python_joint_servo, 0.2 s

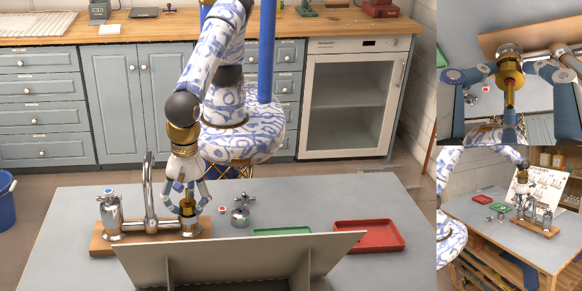R joints -6 36 -30 93 21 56 100, 542 -124 941, 0 1 -100, -64 -77 -1, 42, tips 0 -29 146, 26 15 146, -25 14 146. Torso joints 531. Base. Camera 1412 -102 1616, -86 5 -51, 6 100 -1
arm.servo_j([-0.112, 0.630, -0.516, 1.627, 0.366, 0.979, 1.742])
arm.gripper.move(0.042)
arm.move_thumb(0.000, -0.029, 0.146)
arm.move_index(0.026, 0.015, 0.146)
arm.move_middle(-0.025, 0.014, 0.146)
torso.move(0.531)
base.move(0.000, 0.000, 0.000)

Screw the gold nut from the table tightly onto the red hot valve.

arm.servo_j([-0.040, 0.606, -0.410, 1.630, 0.291, 0.958, 1.344])
arm.gripper.move(0.043)
arm.move_thumb(0.000, -0.031, 0.146)
